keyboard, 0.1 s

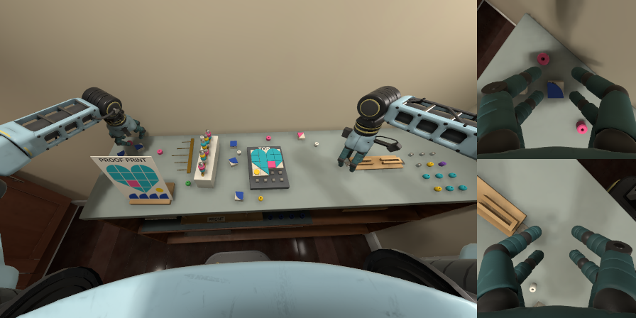R 392 483 311, 17 97 -18, -73 0 -69, 36, tips 19 -26 131, 19 26 131, -19 26 131, -19 -26 131. L -437 508 448, -23 94 26, 74 0 67, 36, tips 19 26 131, 19 -26 131, -19 -26 131, -19 26 131. Base. Head -3 56. Camera 572, 0 83 55, 100 0 0

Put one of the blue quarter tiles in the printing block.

L> f2 x1
